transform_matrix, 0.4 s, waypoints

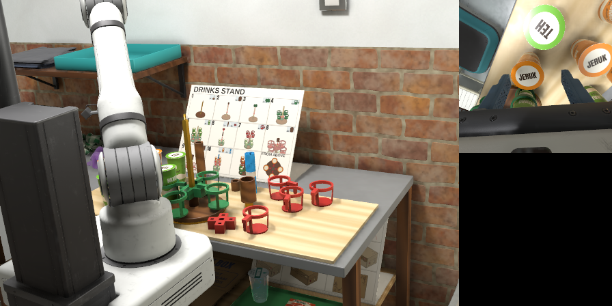R 452 396 156, 1 -3 -100, 80 60 -1, 75. Camera -749 -794 714, 78 54 -32, 54 -84 -8
matrix: -0.599 0.801 0.010 0.452 0.800 0.599 -0.030 0.396 -0.030 -0.010 -0.999 0.156; gripper: 0.075

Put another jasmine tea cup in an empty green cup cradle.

matrix: -0.666 0.746 -0.003 0.431 0.746 0.666 -0.004 0.455 -0.001 -0.004 -1.000 0.134
